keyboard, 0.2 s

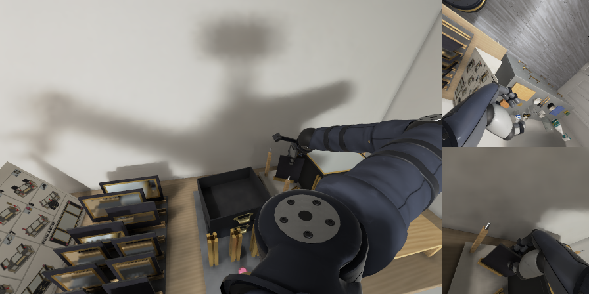R 301 546 652, 0 100 6, 26 -6 96, 5, tips 15 36 125, 24 56 126, 7 56 125, -10 43 56, -22 42 51. L -625 272 52, -99 14 8, -14 -99 1, 36, tips 15 -21 124, 24 -73 125, 7 -72 125, -10 -40 66, -21 -39 59. Base. Head -60 36. Camera 687, 0 59 81, 100 0 0

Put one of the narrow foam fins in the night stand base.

R> z10 thumb 0 -3 0 index 0 6 0 middle 0 5 0 ring 0 -1 3 little 0 -2 2 L> x1
